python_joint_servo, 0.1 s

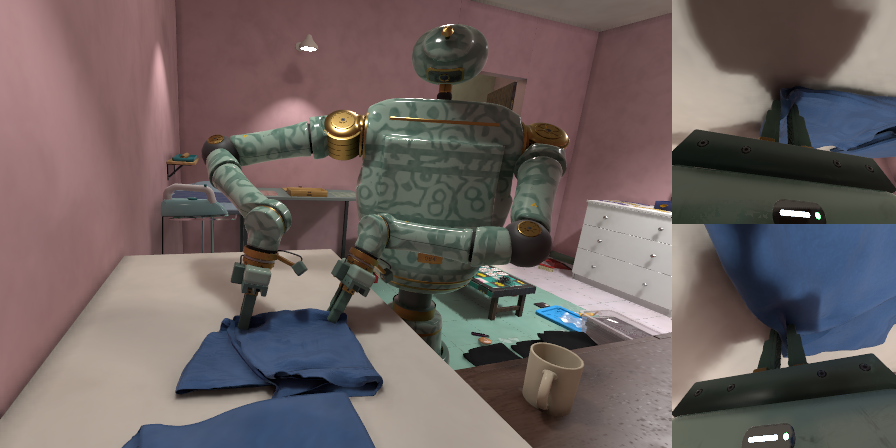R joints 48 77 -76 123 71 -83 148, 355 -389 864, 19 -16 -97, 92 36 12, 10. L joints 58 -12 -100 91 55 -86 66, 287 -216 864, 29 -40 -87, 92 38 13, 11. Torso joints 370. Base. Camera 976 -157 1227, -97 -9 -22, -11 99 7
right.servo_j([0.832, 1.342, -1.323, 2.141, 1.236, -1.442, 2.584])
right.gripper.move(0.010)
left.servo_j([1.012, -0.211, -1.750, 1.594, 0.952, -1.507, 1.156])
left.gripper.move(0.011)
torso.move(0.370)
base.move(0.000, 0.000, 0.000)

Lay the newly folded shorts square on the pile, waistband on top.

right.servo_j([0.831, 1.337, -1.325, 2.132, 1.235, -1.438, 2.580])
right.gripper.move(0.006)
left.servo_j([1.016, -0.215, -1.749, 1.573, 0.964, -1.501, 1.138])
left.gripper.move(0.005)
